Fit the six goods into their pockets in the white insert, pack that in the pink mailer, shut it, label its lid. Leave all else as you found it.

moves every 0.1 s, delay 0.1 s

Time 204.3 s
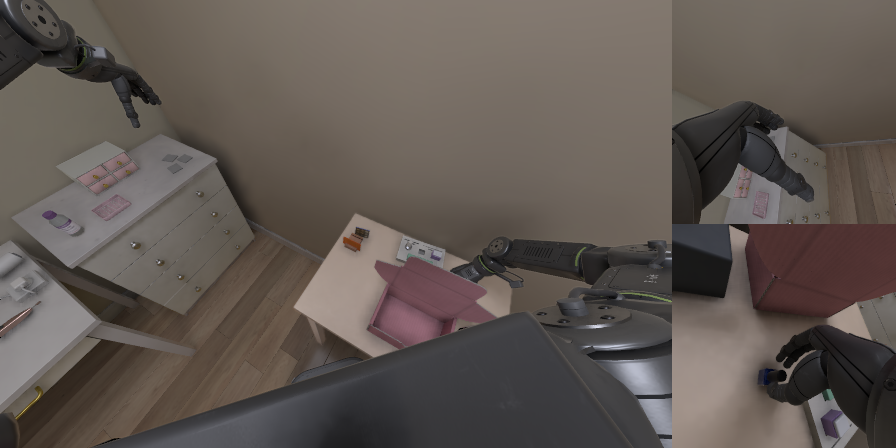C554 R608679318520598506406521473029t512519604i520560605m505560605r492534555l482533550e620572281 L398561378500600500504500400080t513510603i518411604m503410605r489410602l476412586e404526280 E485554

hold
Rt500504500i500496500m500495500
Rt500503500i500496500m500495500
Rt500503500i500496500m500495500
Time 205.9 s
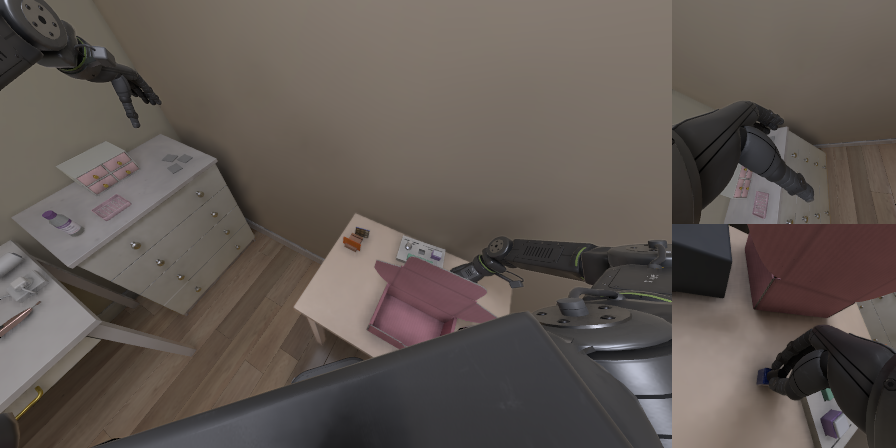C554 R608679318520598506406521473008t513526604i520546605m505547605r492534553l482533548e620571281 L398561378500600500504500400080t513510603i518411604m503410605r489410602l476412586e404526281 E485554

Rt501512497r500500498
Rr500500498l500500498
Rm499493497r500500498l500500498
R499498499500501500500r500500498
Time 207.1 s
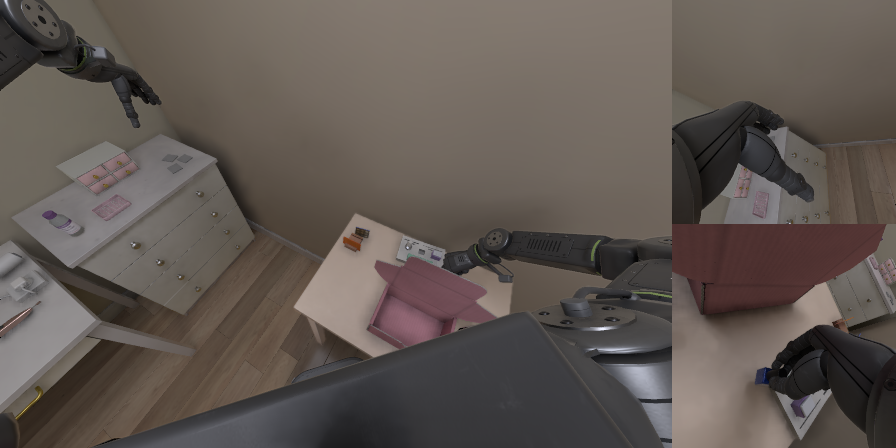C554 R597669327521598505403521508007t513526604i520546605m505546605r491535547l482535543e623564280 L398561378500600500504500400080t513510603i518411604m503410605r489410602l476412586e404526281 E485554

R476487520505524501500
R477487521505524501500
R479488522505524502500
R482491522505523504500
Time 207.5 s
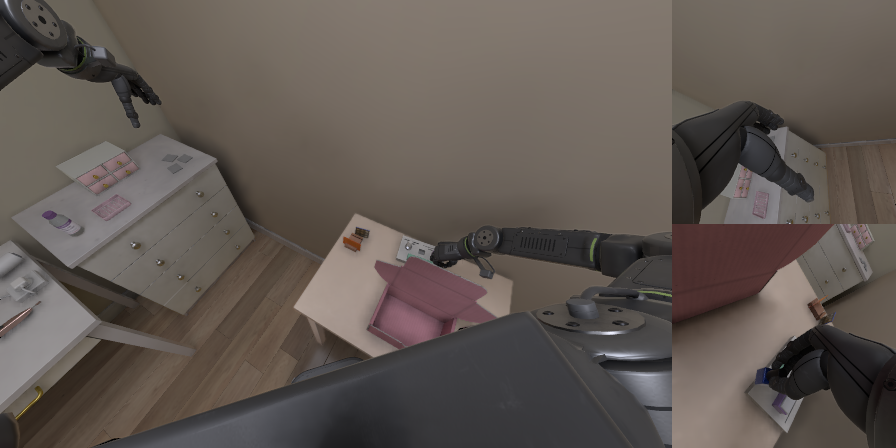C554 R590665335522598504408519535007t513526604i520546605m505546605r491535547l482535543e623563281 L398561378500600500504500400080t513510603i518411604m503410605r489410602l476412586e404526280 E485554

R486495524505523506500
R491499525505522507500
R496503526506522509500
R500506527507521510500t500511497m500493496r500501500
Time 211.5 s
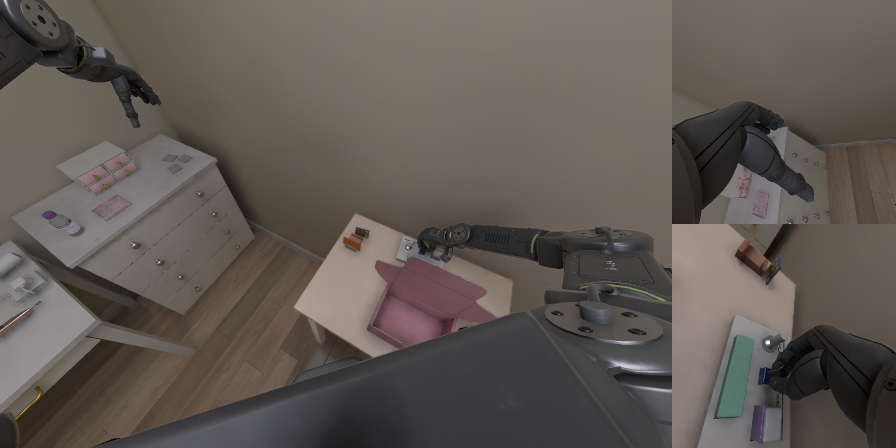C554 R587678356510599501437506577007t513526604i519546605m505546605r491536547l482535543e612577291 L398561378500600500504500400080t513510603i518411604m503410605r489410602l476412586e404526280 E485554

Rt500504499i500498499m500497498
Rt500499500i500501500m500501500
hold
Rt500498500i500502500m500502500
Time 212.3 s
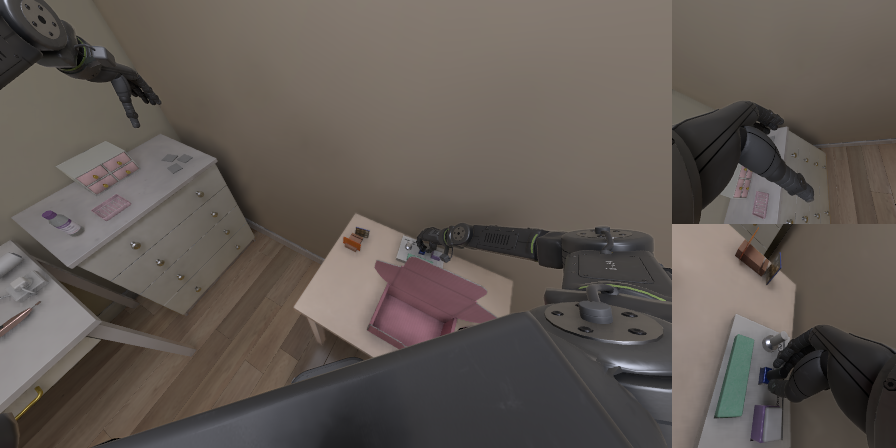C554 R587678356510599501437506577018t513521604i520552605m505552605r491536547l482535543e612577291 L398561378500600500504500400080t513510603i518411604m503410605r489410602l476412586e404526280 E485554

Rt500501500r500499504l500499504
hold
Rr500500502l500500501
Rl500500501
hold
Rr500500502l501500501
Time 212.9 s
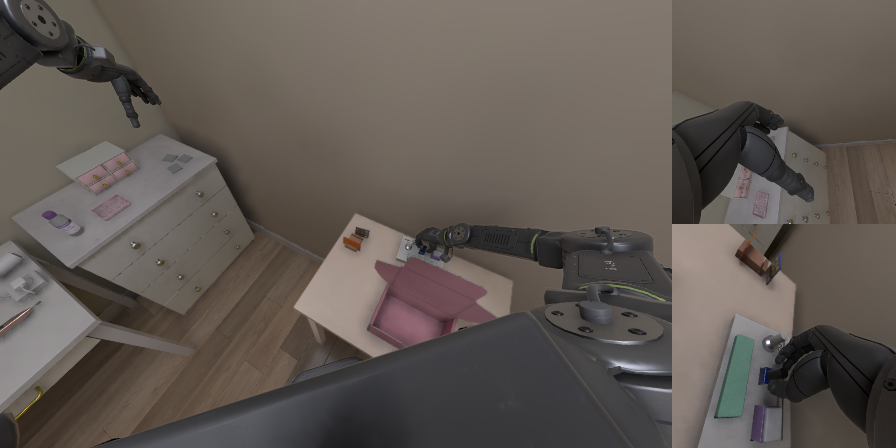C554 R587678356510599501437506577022t513522604i520556605m505556605r492535553l481533548e612577291 L398561378500600500504500400080t513510603i518411604m503410605r489410602l476412586e404526280 E485554

R499489499l501500501
R499477499
R491468502496504501500l500500501
R481466506492509503500r500499501
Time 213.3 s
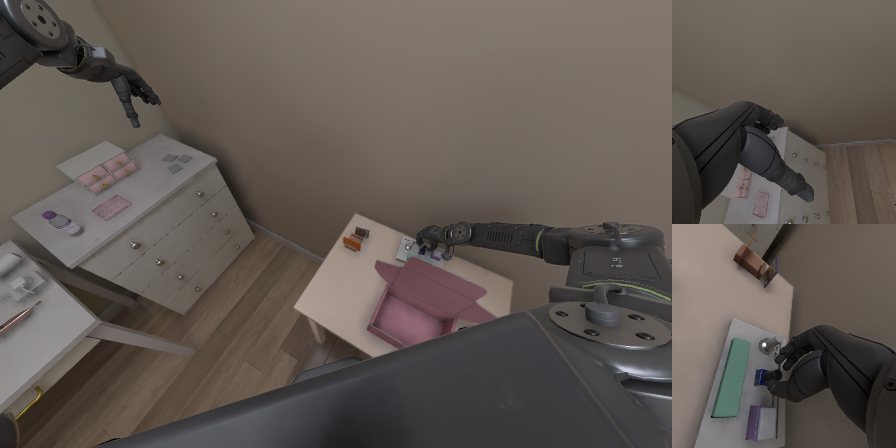C554 R586672356510599500437507577022t513522604i520556605m505556605r492535554l482533549e613572292 L398561378500600500504500400080t513510603i518411604m503410605r489410602l476412586e404526280 E485554

R473472510488514503500
R468481513486517503500
R465488515486519503500
R462493515487520503500
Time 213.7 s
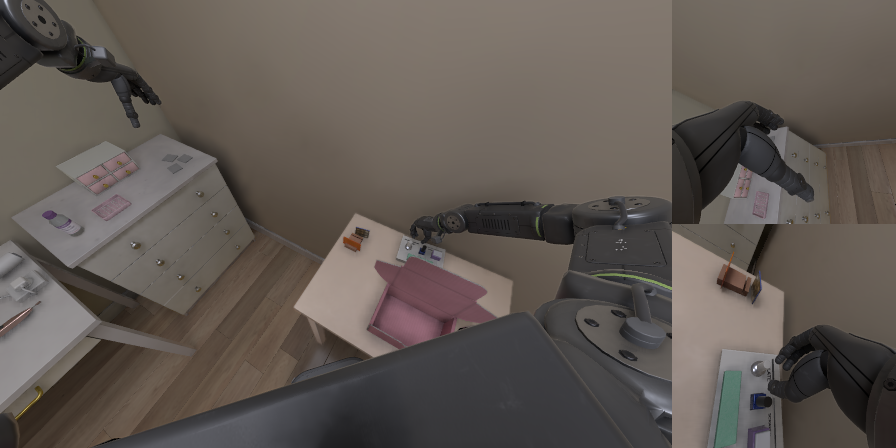C554 R578666359506599486448515584022t513522604i520556605m505556605r492534555l482533550e612566298 L398561378500600500504500400080t513510603i518411604m503410605r489410602l476412586e404526280 E485554

R460495515491522502500
R458496515495523501500
R457496514499523499500e475505520
R457497513503523498500e476509516
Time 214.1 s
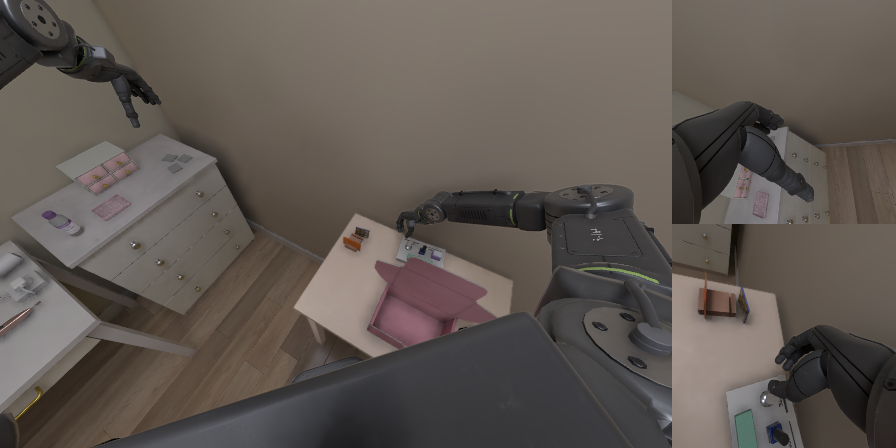C554 R563664365498597475473523593022t513522604i520556605m505556605r492534555l482533550e603568306 L398561378500600500504500400080t513510603i518411604m503410605r489410602l476412586e404526280 E485554

R458498512507523497500e476512514
R459498513509523497500
R459498512510523496500
R459498513511523496500
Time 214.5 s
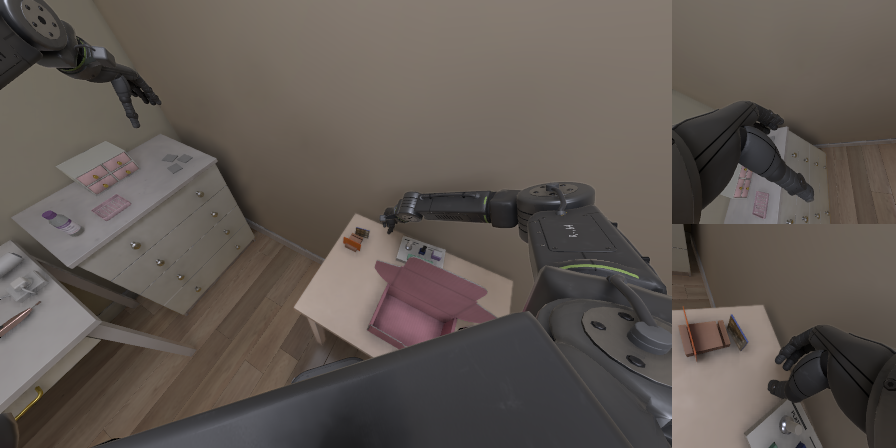C554 R551664369497598482496518598022t513522604i520556605m505556605r492534555l482533550e597571310 L398561378500600500504500400080t513510603i518411604m503410605r489410602l476412586e404526280 E485554

R459500512511523496500
R460502512511522496500
R465507510509519497500
R472513508507515497500
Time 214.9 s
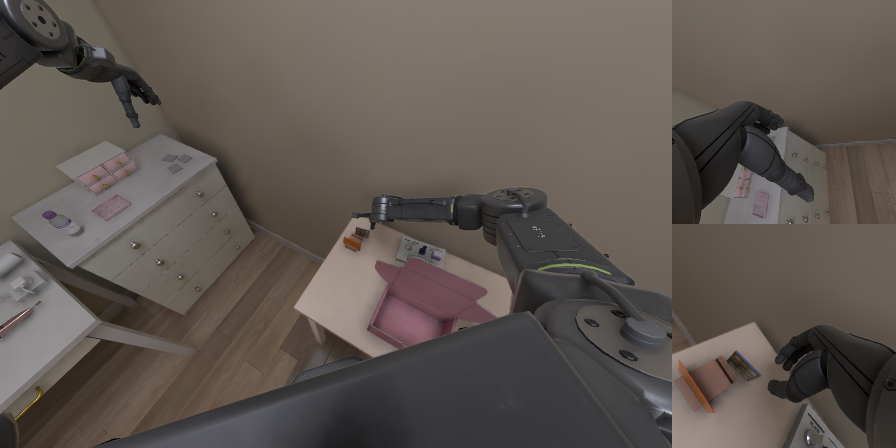C554 R536665374499600496524505597022t513522604i520556605m505556605r492534555l482533550e583579314 L398561378500600500504500400080t513510603i518411604m503410605r489410602l476412586e404526280 E485554

R482512504504510498500
R491508501
hold
R500501499501500500500
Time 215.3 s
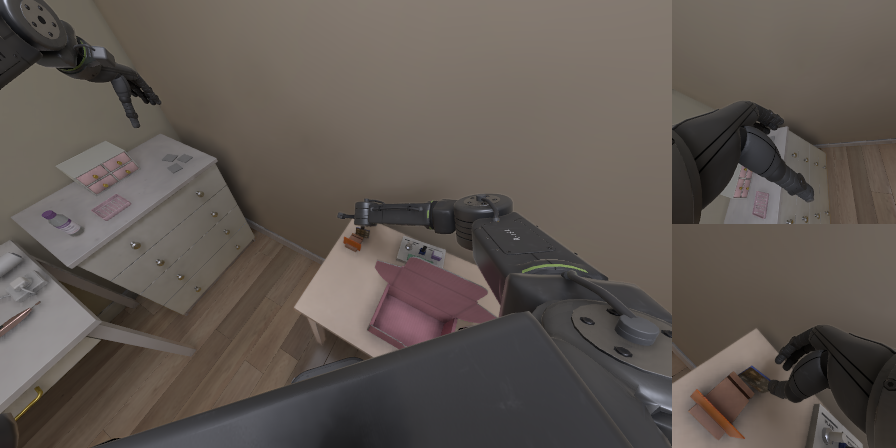C554 R532668376500600499533501595022t513522604i520556605m505556605r492534555l482533550e576583315 L398561378500600500504500400080t513510603i518411604m503410605r489410602l476412586e405526280 E485554

hold
R500499499
hold
R500501499e495499502
R500508500e492502501
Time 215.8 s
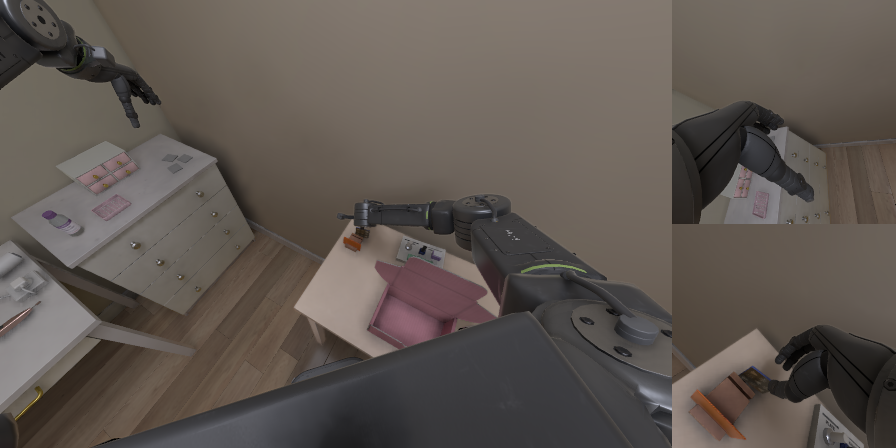C554 R531668376500600500532500595022t513522604i520556605m505556605r492534555l482533550e575583315 L398561378500600500504500400080t513510603i518411604m503410605r489410602l476412586e404526280 E485554

R500516500e488507499
R500521500500500501500e486511497
R500521500
R500518499
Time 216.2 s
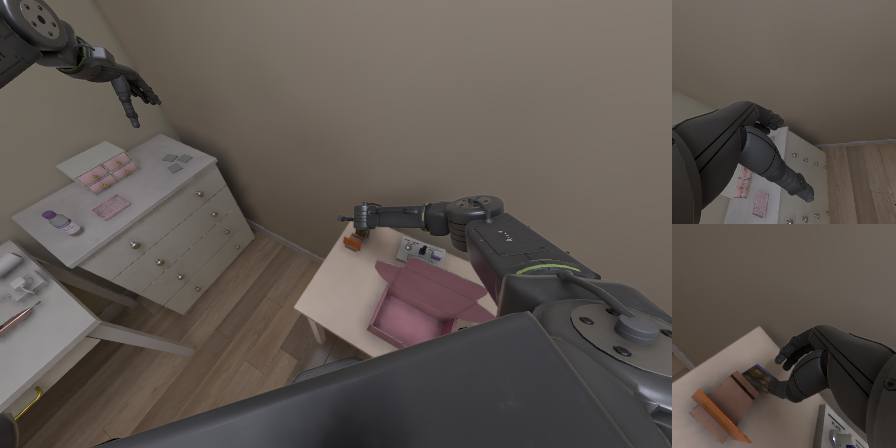C554 R531673376500600499532501595022t513522604i520556605m505556605r492534555l482533550e573585315 L398561378500600500504500400080t513510603i518411604m503410605r489410602l476412586e404526280 E485554

R500514499
hold
R501503499
hold
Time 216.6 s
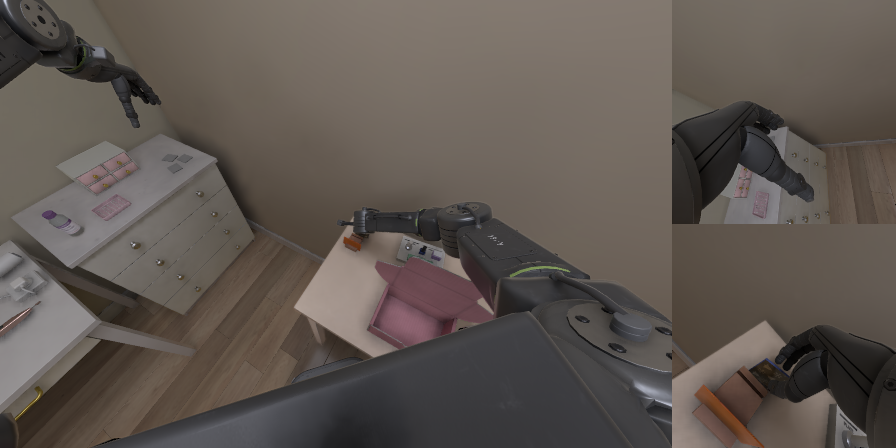C554 R531678376500600499532501595022t513522604i520556605m505556605r492534555l482533550e569588314 L398561378500600500504500400080t513510603i518411604m503410605r489410602l476412586e405526280 E485554

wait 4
R501499499
hold
hold
Rt500503500i500497500m501497500
Rt500504500i500496500m501496500
Rt500504500m500496500
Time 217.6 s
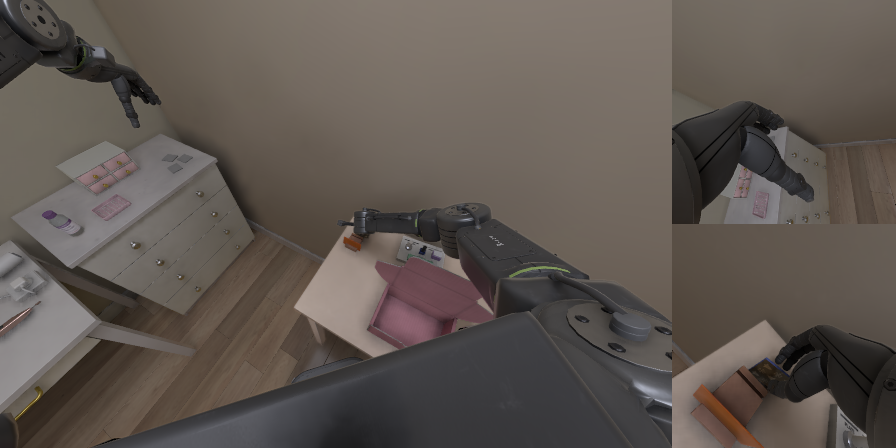C554 R532678377500600500532501595020t513523604i520556605m505556605r492534555l482533550e569588313 L398561378500600500504500400080t513510603i518411604m503410605r489410602l476412586e404526280 E485554

Rt500504500i500496500m500496500
Rt500504500i500496500m500496500
Rt500504500i500496500m500496500
Rt500504500i500496500m500496500
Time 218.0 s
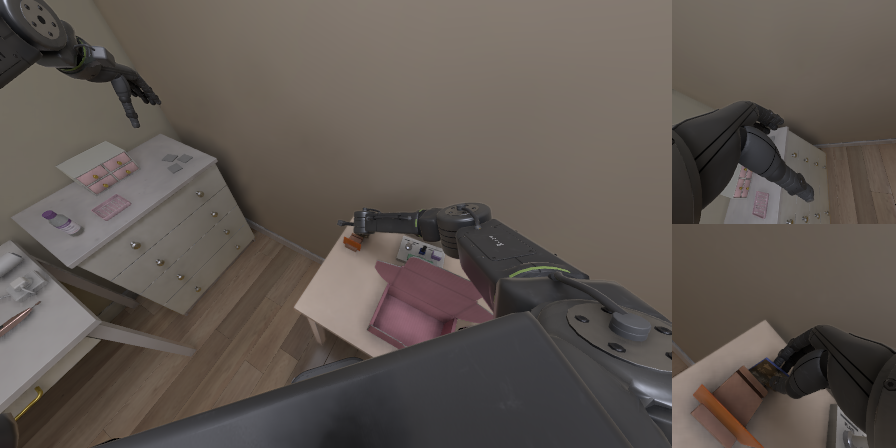C554 R532678377500600500532501595009t513529604i520550605m505550605r492534555l482533550e569588313 L398561378500600500504500400080t513510603i518411604m503410605r489410602l476412586e405526280 E485554

Rt500504500i500496500m500495500
Rt500504500i500496500m500495500
Rt500504500i500495500m500495500
Rt500502500i500499500m500499500
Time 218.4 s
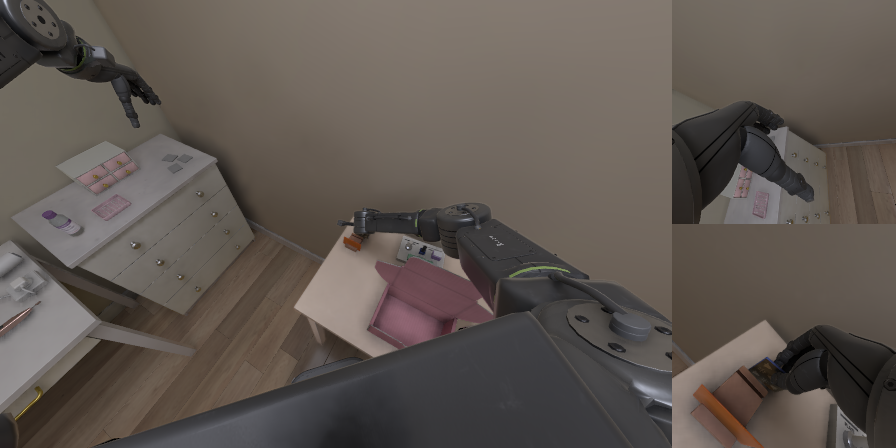C554 R532678377500600500532501595001t513532605i520546605m506545605r492534555l482533550e569588313 L398561378500600500504500400080t513510603i518411604m503410605r489410602l476412586e404526280 E485554

Rt500507497i499498498m499498498r500500499
Rt501513495i499496498m499496497r500500497l500500498
Rt501514494i499495497m499494496l501500498
Rt501512495i498494498
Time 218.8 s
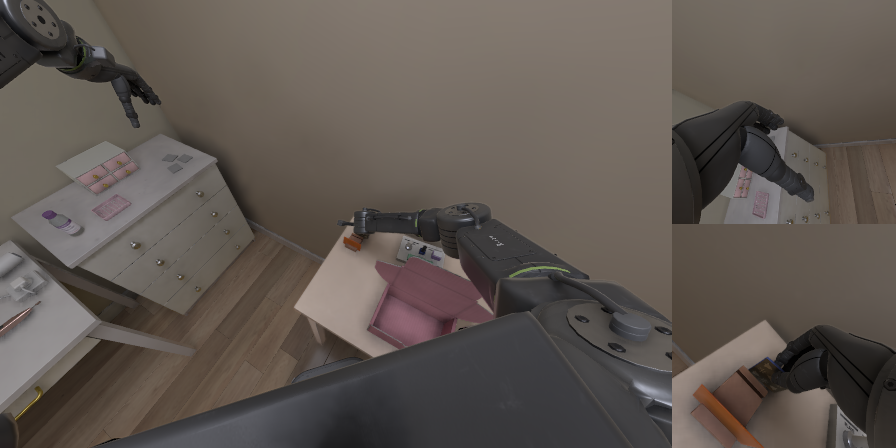C554 R532678377500600500532501595000t513533604i520546605m505545605r492534554l482533549e569588313 L398561378500600500504500400080t513510603i518411604m503410605r489410602l476412586e405526280 E485554

Rr500500498l501501498
Rr500500498
Rm500494498r500500498l500500498
hold
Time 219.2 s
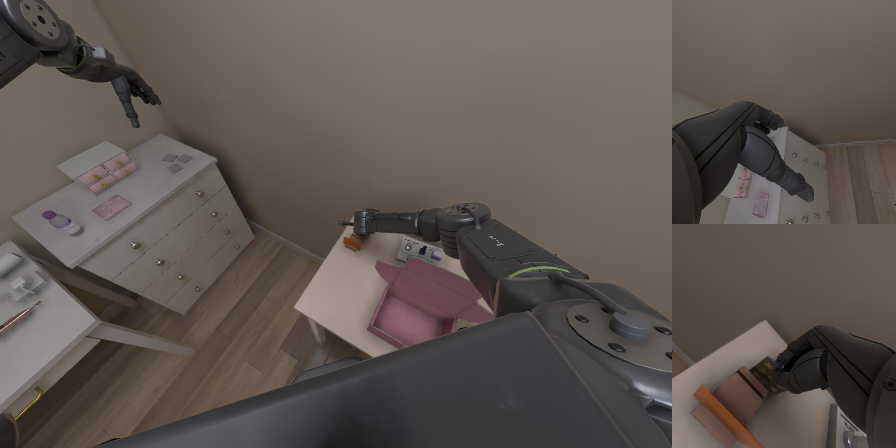C554 R531678377500600500532501595000t513534604i519546605m505544604r492534551l482534546e569588313 L398561378500600500504500400080t513510603i518411604m503410605r489410602l476412586e404526280 E485554

Rr500500498l500500498
hold
R501492499
R502483500i499493497m500494497r500501498l500501499
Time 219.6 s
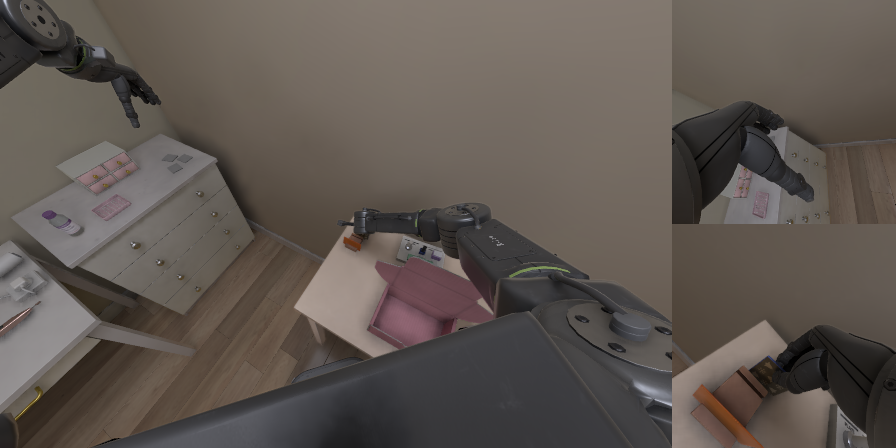C554 R532678377500600500532501595000t513534604i519546605m505544605r492534549l482534544e569588313 L398561378500600500504500400080t513510603i518411604m503410605r489410602l476412586e404526280 E485554

R511474499502499499500
R524471497504499497500
R539476494506498496500e538483496
R551485493508498495500e539487492
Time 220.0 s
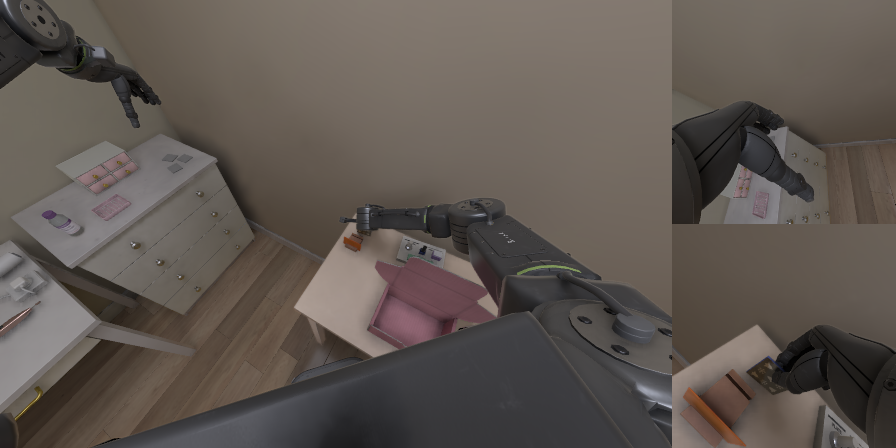C554 R535672376501600501532498595000t513534604i519545605m506544605r492534548l482535543e576584314 L398561378500600500504500400080t513510603i518411604m503410605r489410602l476412586e405526280 E485554

R559493493509498495500i499494498r500501499l500500499e539489488
R562498493510498495500
R562499491508499496500
R561500488504500496500
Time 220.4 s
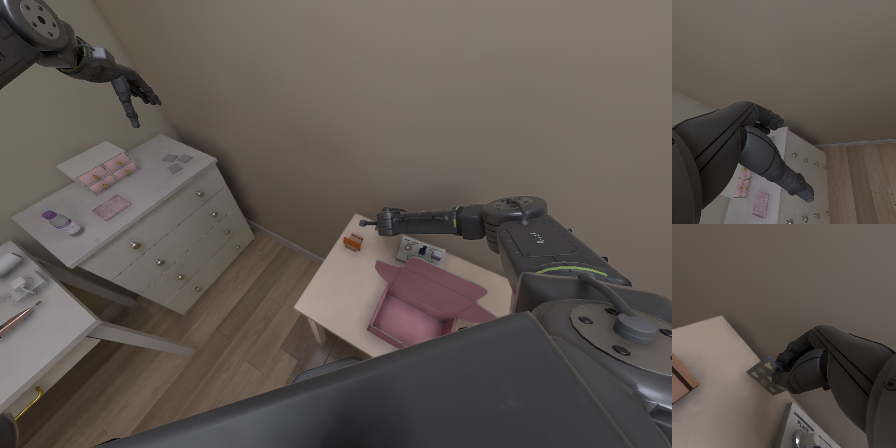C554 R553668375506599511529487595000t513534604i519545605m506544605r492535547l482535543e589580310 L398561378500600500504500400080t513510603i518411604m503410605r489410602l476412586e404526280 E485554

R558501484499502496500
R554503481494503495500
R542508483493503496500
R526513488494503497500e503499497
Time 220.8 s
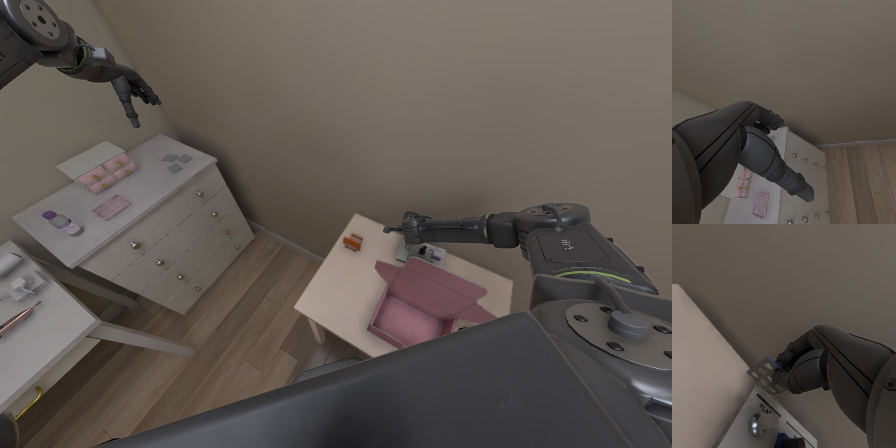C554 R572669371511599512530485594000t513534604i519545605m506544605r492535547l482535542e600577304 L398561378500600500504500400080t513510603i518411604m503410605r489410602l476412586e404526280 E485554

R513512494e496502502
R504507497
hold
hold
